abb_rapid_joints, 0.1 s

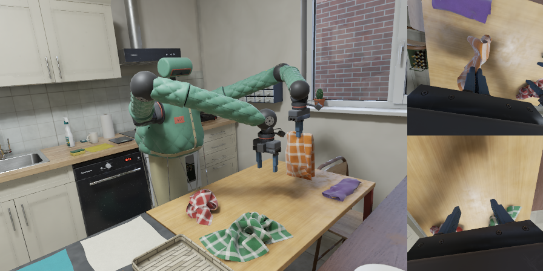R joints 113 24 -122 92 -70 68 -34, 836 -56 302, 0 0 -100, 100 4 0, 68. L joints 114 37 -114 93 109 -80 51, 843 178 398, -1 0 -100, 0 -100 0, 4. Torso joints 694. Base. Camera 1498 -898 707, -77 60 -23, 63 78 -8
T_ROB_R: MoveAbsJ [112.6,24.4,-121.8,92.4,-69.5,68.3,-33.9], vmax, fine, tool0;
T_ROB_R: g_MoveTo 68.5;
T_ROB_L: MoveAbsJ [114.4,36.6,-114.2,93.3,108.8,-80.4,51.0], vmax, fine, tool0;
T_ROB_L: g_MoveTo 3.6;
Set_torso [694.0];
Set_base [0.0,0.0,0.0];

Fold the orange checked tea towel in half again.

T_ROB_L: MoveAbsJ [114.3,37.3,-113.9,94.0,108.5,-80.6,48.7], vmax, fine, tool0;
T_ROB_L: g_MoveTo 5.4;
